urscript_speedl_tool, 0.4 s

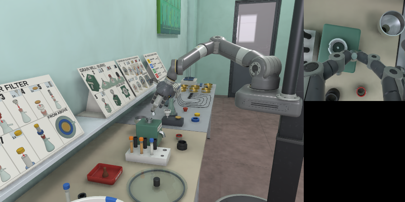R 5 397 1240, -48 87 10, 20 0 98, 7, tips 0 -17 175, 30 95 176, 0 14 178, -30 96 176. Camera 1397, -1 28 96, 100 2 0

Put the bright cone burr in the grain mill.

speedl(in_tool([0.033, -0.095, 0.025, -0.17, 0.01, 0.32]), a=5)
rq_move(255)
set_thumb([0.000, 0.000, 0.000])
set_index([0.000, 0.000, 0.000])
set_middle([0.000, 0.000, 0.000])
set_ring([0.000, 0.000, 0.000])
